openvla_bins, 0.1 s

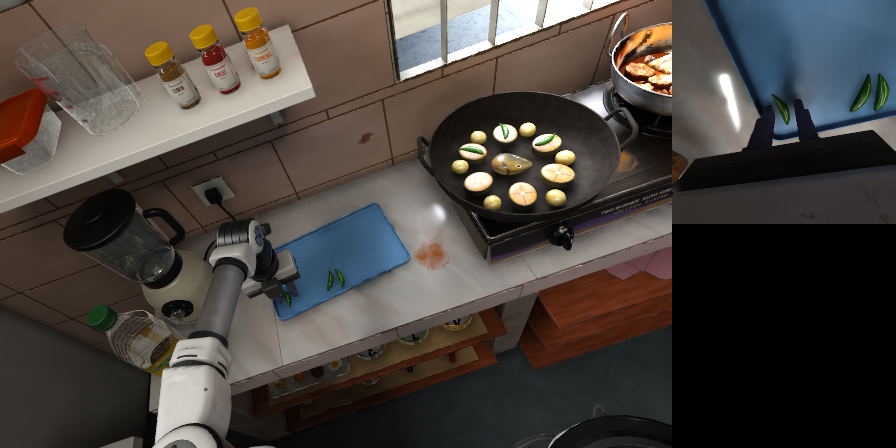R -110 154 831, 25 57 78, 92 -39 0, 28. Base. Camera 1382, -24 -58 -78

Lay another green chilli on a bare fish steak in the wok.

128 128 128 128 128 128 23 128 128 128
